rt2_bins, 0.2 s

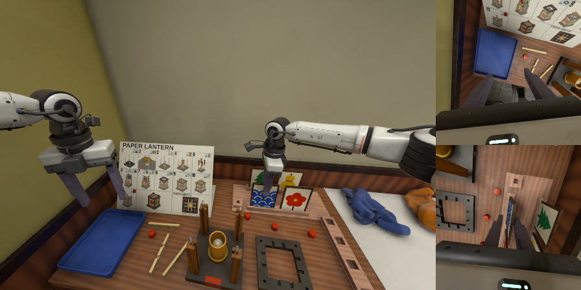R 534 -322 919, 0 0 -100, 92 -40 0, 28. L 540 200 1026, 0 0 -100, 0 -100 0, 80. Base. Camera 157 -24 1374, 83 -23 -50, -27 -96 0

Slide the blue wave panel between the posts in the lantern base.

0 128 128 128 128 128 128 209 128 128 128 128 128 128 96 128 128 128
